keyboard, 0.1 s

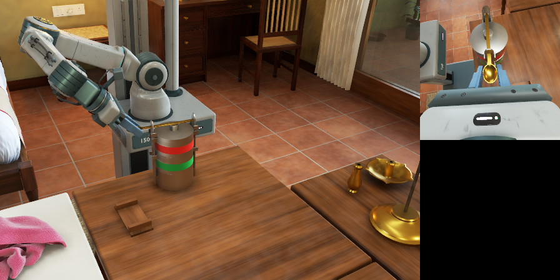R -185 533 983, 62 73 28, 40 1 -92, 30. Base. Camera 1530, 1 50 87, 100 -2 0

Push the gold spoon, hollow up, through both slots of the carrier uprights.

> d5 w3 x30
